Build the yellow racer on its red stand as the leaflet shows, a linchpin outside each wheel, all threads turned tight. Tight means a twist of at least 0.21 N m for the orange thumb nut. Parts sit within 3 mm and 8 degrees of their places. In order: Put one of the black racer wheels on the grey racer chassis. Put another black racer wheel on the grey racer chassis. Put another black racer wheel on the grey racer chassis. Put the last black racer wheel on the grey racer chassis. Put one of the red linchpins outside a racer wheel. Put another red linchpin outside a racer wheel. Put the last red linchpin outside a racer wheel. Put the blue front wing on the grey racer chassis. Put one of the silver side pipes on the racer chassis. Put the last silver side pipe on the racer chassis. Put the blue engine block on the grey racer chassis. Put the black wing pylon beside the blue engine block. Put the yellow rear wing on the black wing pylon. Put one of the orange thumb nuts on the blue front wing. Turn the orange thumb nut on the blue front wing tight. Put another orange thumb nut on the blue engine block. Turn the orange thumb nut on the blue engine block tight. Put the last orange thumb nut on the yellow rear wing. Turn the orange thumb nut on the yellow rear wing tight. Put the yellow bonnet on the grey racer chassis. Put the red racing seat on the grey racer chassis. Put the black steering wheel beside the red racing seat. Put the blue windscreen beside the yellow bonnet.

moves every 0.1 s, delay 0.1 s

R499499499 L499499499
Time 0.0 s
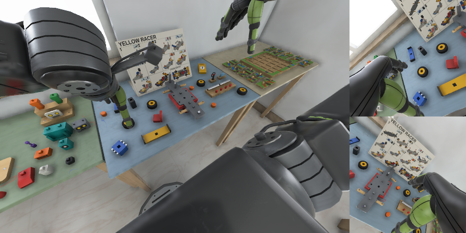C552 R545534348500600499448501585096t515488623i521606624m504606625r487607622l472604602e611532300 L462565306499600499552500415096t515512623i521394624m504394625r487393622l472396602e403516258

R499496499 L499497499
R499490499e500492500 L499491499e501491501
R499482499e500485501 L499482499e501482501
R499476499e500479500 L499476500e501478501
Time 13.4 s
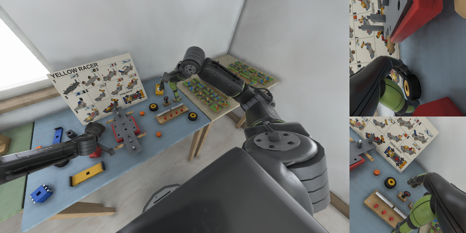C552 R495596361500600500433500574096t515488623i523606624m506606625r490540566l479539560e579581329 L393642329433573513480499402054t515489624i523420625m506419626r490460566l479461560e384560248

Lt502470494i499513498m500513496r500500497
Lt503463490i499519497m500518495r500500497l501500497
Lr500500497
Lt503464490i499521496m499520495r500500497l501499497
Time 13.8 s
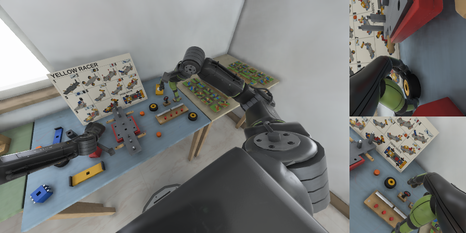C552 R495596361500600500433500574096t515488623i523606624m506606625r490540566l479539560e579581329 L393642329433573513480499402051t515485624i523420625m506419625r490460563l479461557e384560248

Lt502467492i499520497m499518496r500500497
Lt502471494i499517498m500516497r500500497l500500498
Ri500497501 L500497499t501477496i499513499m500512498r500499497l500500498
Rt500506502i500495502m500497501l500500499 L500486498501500499500t501481497i499510499m500510498l500499498
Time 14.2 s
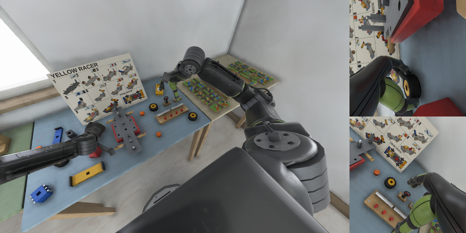C552 R495596361500600500433500574096t515488623i523605624m506606625r490540566l479539560e579581329 L393642329433573513480499402051t515486624i524421625m506420625r490460559l479460554e384560248

Rt500504501i500495501m500495500 L502472496503500496500t501484498i499508499m500508499r500499498l500499498
Rt500505501 L510462487509500485500t501486498i499507499m500507499r500499498l500499498
Rt500505500i501499499m500496499 L518457478516499474500t501483498i499509499m500508499e475489448
Rm500495500 L522457473520499467500t501479497i499511499m500510498r499499499l500499499e477499437
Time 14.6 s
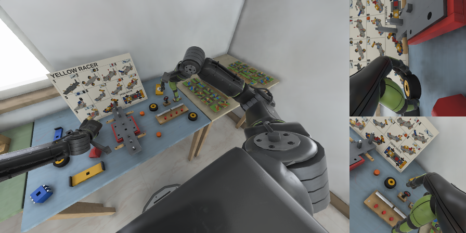C552 R495596361500600500433500574091t515493624i523596627m506601625r490540566l479539559e579581328 L397629326446581521481512403052t515487624i524421625m506420625r490458557l478459551e377554234

Rt500505500i501497498m500495500 L523460472521499465500t501476495i499512498m500511497r499499499e483510434
Rt500504500i500498498m500495500 L523463471522499464500e490516434
Rt500506501i500505499 L525466471522499463500
Rt500520500i499499501m500490500r500501498l500500498 L525470472522499464500t502476496r500499500
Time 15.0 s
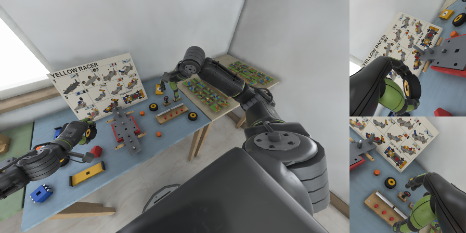C552 R495596362500600500433500574080t515500624i524593626m506595625r490540566l479539559e579581329 L409612315491587549499549413051t515487624i524421625m507420625r490458556l478458551e372560206

Rt500504500i500498499m500498500r500501500l501500500 L524478472521499466500
Rt500513500i500488500m500493500r500500499l500500499 L522493475518499470500t502477497m499510498
Rt500491499i501502497m500502500r500500501l500500501 L519507480516500474500e512529477
Ri500502498 L516519485512500480500
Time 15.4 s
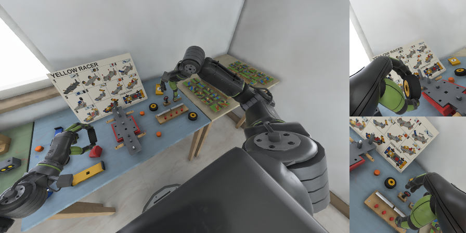C552 R495596362500600500433500574061t515513625i524589627m506588625r490540565l479539558e579581329 L420604305527564571529565430051t515487624i524422625m506420625r490457556l478458551e376573190

Ri500502499 L510530491507500488500
L505536496503500495500t503476496
L502537497
L501536498500501500500
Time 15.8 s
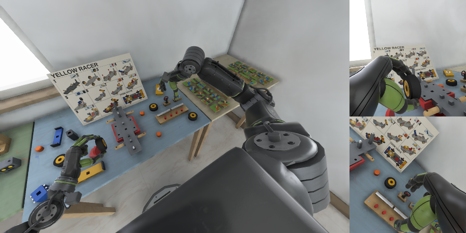C552 R495596362500600500433500574074t515503624i524592625m506591625r490540566l479539559e579581329 L423617302536552577540566436051t515487625i524422625m506421625r490457556l478458551e380583189

L501533499
L501525499e503510507
L500511499
L500501499
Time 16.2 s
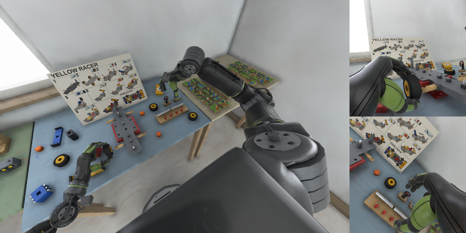C552 R495596362500600500433500574074t515503624i524592625m506591625r490540566l479539559e579581329 L424630302537552577539566436051t516487625i524422625m506421625r490457556l478458551e382588191

L500499499
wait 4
R501499500
hold
R501499499
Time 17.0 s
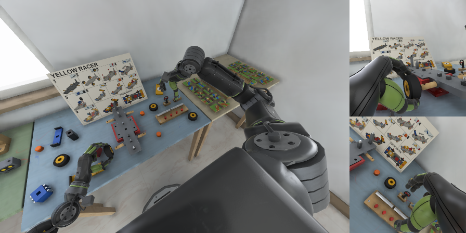C552 R495596362500600500433500574074t515503624i524592625m506591625r490540566l479539559e579581329 L423630302537552577539566436051t516487625i524422625m506421625r490457556l478458551e382588191

hold
hold
L502502501501501499500
L504506503502501497500
L505505503501501498500e505510503
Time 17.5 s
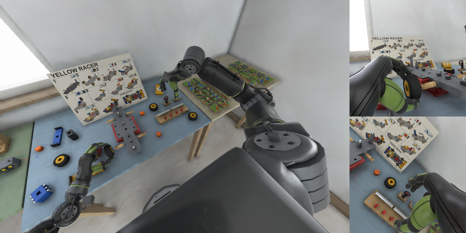C552 R495596362500600500433500574074t515503624i524592625m506591625r490540566l479539559e579581329 L424631303539550577540566437051t516487625i524422625m506421625r490457556l478458551e383590193

L507501503
L507499503
L507499504
L507499504
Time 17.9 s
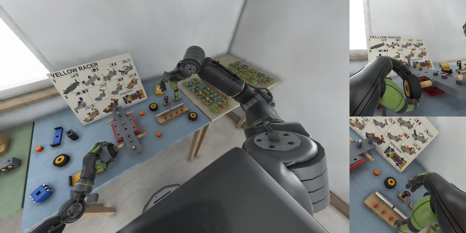C552 R495596362500600500433500574074t515503624i524592625m506591625r490540566l479539559e579581329 L427632305539550577540566436051t516487625i524422625m506421625r490457556l478458551e384592194

L507499504
L510499505
L514498507
L515498508
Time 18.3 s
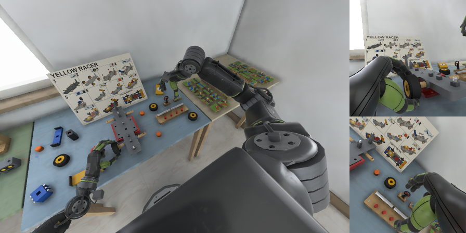C552 R495596362500600500433500574074t515503624i524592625m506591625r490540566l479539559e579581329 L431631307539550577540566436051t516487625i524422625m506421625r490457556l478458551e385595196

L515499508
L510499505
hold
R500499499
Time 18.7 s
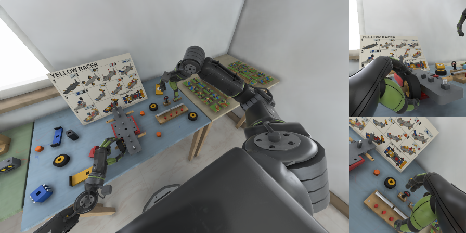C552 R495596362500600500433500574074t515503624i524592625m506591625r490540566l479539559e579581329 L435631310539550577540566436051t515487625i524422625m506421625r490457556l478458551e387598199

hold
Lt501480497i499509499m501508498
Lt500492500i500504500m500503500
Lt500501500i500499500m500499500
Lt501503500i500497500m499497500
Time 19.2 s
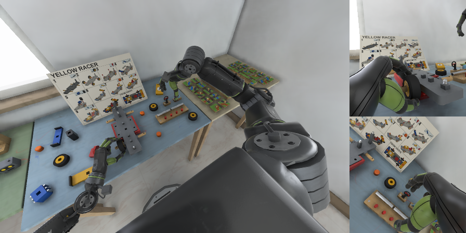C552 R495596362500600500433500574074t515503624i524592625m506591625r490540566l479539559e579581329 L435631310539550577540566436053t515488625i524421625m506420625r490457556l478458551e387598199

Lt501504500i500495500m500495500
Lt501506500i500493500m500493500r500500503l500501501
Lt500504500m500496500r500500504l501502505
Lr500501504l500502504
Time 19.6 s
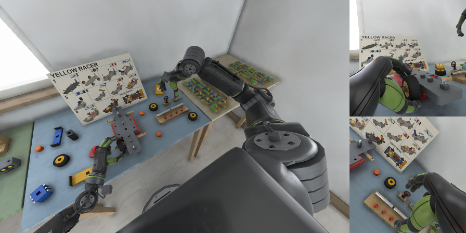C552 R495596362500600500433500574074t515503624i524592625m506591625r490540566l479539559e578581329 L436631310539550577540566436065t516494625i524414625m506414625r490457558l478459552e387598199

Lt499500500r500502506l501501505
Lm501500500r500502504l501501504
Lt500499500r500502503l501501504
Lr500500502l500500502
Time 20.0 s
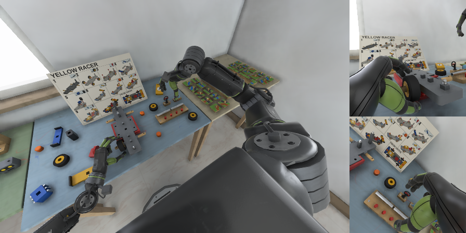C552 R495596362500600500433500574074t515503624i524592625m506591625r490540566l479539559e579581329 L435631310539550577540566436066t515494625i524413625m506413625r490459564l479461558e387598199

Lr500500502l500500501
R501500499 L499498499
R509506499504501495500 L491494494
R519515499508503489500 L481488488
R528524498512504484500 L470479486494501504500
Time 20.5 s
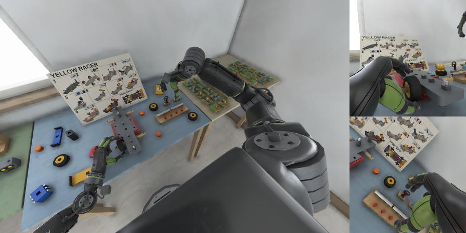C552 R498598362506600504434501575074t515503624i524592625m506591625r490540566l479539559e581580328 L433630308539551577540566436066t515494625i524413625m507413625r490459566l479461559e385595195

R534530499515505481500 L463472486487502508500e478451481
R530526500513504483500 L468474489486503509500e480450487
R521519500510502488500 L476479493487503508500e487460492
R517515500508502490500 L480482496488502507500e490466495
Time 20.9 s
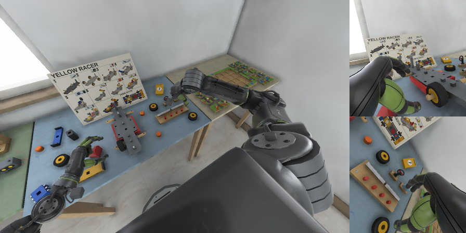C552 R512610363531593521439502579074t515502624i524592625m506591625r490540566l479539559e587580325 L419621303535567565531558424066t515494625i524413625m507413625r490459566l479461559e377575189

R516514500507502491500 L480482496488502507500e491464499
R516514499506502491500 L480483496488502507500e493465501
R514512499506502492500 L481483496489502507500e495467501
R512511499505502493500 L483484496489502507500e496468503
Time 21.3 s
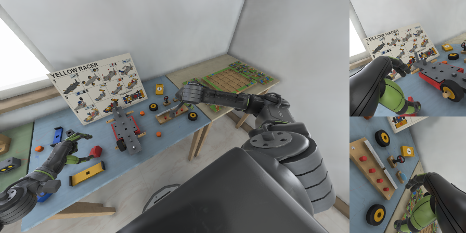C552 R520616363544585530442502581074t515502624i524592625m506591625r490540566l479539559e589582322 L410614301529581551522546414066t515494625i524413625m507413625r490459566l479461559e374560189

R511511500505502494500e500502498 L482484497489502507500e497468504
R511511500505502494500e502502497 L482484497489502507500e499468505
R512511500505501493500 L483484497489501507500e500470505
R510512500504501494500 L481483497488502508500e501468507
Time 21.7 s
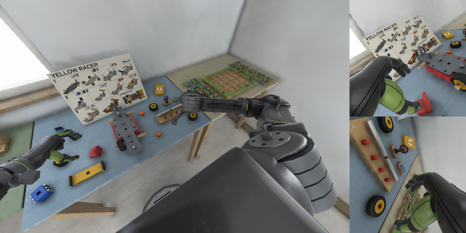C552 R525621363553577535444501583074t515502624i524592625m506591625r490540566l479539559e589583321 L402609299521591535515533407066t515494625i524413625m507413625r490459566l479461559e373547191

R508514500503501496500 L477481496485503510500e502467509
R506514500503501497500 L474478496483503511500e502474509
R504513499 L476483495483503510500e501484509
R502506499501500499500 L480493496486503508500e500492512
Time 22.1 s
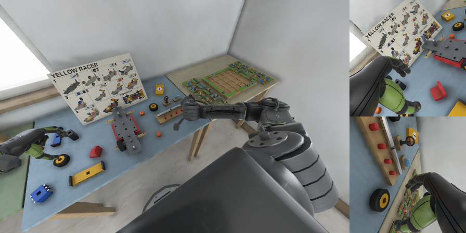C552 R528627364559572537446501584074t515502624i524592625m506591625r490540566l479539559e590585320 L390601296507599513508512401066t515494625i524413625m507413625r490459566l479461559e374536194

L485500497490502506500e499498510
L493501498495501503500
hold
L501499499500500501500
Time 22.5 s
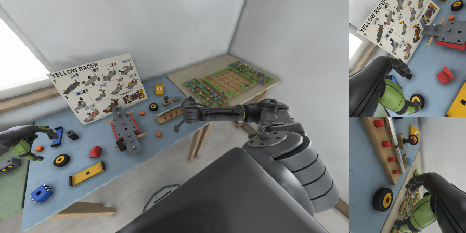C552 R529628364559571538445501584074t515502624i524592625m506591625r490540566l479539559e590585320 L385601295501600500505500400066t515494625i524413625m507413625r490459566l479461559e374535197

hold
L501499499500500500500
hold
hold
R501510499
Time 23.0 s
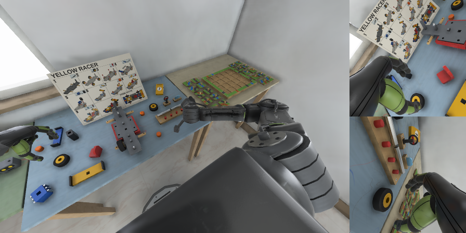C552 R529628364559571538445501584074t515502624i524592625m506591625r490540566l479539559e590585320 L385601295500600500505500400066t515494625i524413625m507413625r490459566l479461559e374535197

R501521499499501500500
R501525499
R500523500
R501520500
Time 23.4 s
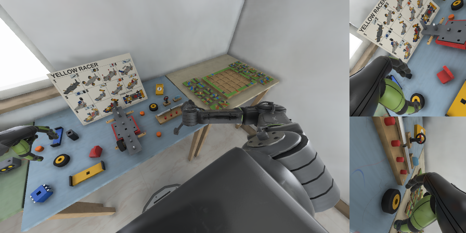C552 R529637364559572537446502584074t515502624i524592625m506591625r490540566l479539559e589589318 L385601295500600500505500400066t515494625i524413625m507413625r490459566l479461559e374535197

R501515499
R500508499
hold
hold
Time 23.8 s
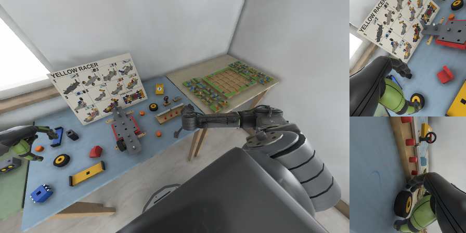C552 R529642364559571537446501584074t515502624i523591625m506591625r490540566l479539559e588591317 L385601295500600500505500400066t515494625i524413625m507413625r490459566l479461559e374535197

Rt500508500i501493500m500494500
Rt500514500i501487500m500488500
Rt500513500m500488500
Rt500504500i501498500m500499500
